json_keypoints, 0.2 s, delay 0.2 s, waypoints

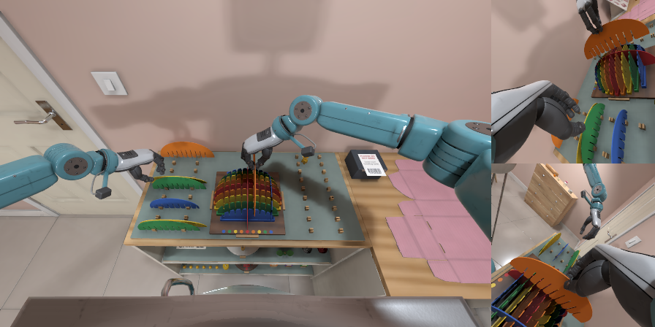R 463 -28 253, 0 5 -100, 0 100 5, 0, tips 14 40 124, 20 52 125, 4 53 125. L 455 284 215, 10 -9 -99, -75 65 -14, 20, tips 15 -29 124, 22 -65 126, 4 -64 125. Base. Head 0 52. Camera 100 0 726, 61 0 -79, 0 -100 0
{"right": {"points": [462.8, -34.7, 372.7, 463.1, -38.1, 252.3, 463.1, -18.1, 253.4], "thumb": [14.4, 39.8, 124.1], "index": [20.3, 52.2, 125.2], "middle": [4.0, 52.5, 125.2]}, "left": {"points": [442.1, 294.8, 333.5, 439.4, 297.0, 211.8, 469.7, 270.8, 217.4], "thumb": [15.1, -28.9, 124.3], "index": [21.5, -64.7, 125.8], "middle": [4.4, -64.1, 125.4]}, "base": [0.0, 0.0, 0.000], "head": [-0.001, 0.908]}

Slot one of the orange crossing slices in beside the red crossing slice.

{"right": {"points": [461.7, -35.2, 353.4, 461.9, -38.3, 233.1, 462.0, -18.3, 234.2], "thumb": [14.9, 49.7, 120.8], "index": [20.2, 45.9, 122.5], "middle": [4.4, 49.3, 123.8]}, "left": {"points": [442.5, 294.4, 333.5, 439.6, 296.9, 211.9, 469.9, 270.6, 217.3], "thumb": [15.3, -29.0, 124.3], "index": [21.6, -64.6, 125.8], "middle": [4.4, -64.5, 125.3]}, "base": [0.0, 0.2, 0.000], "head": [-0.003, 0.907]}
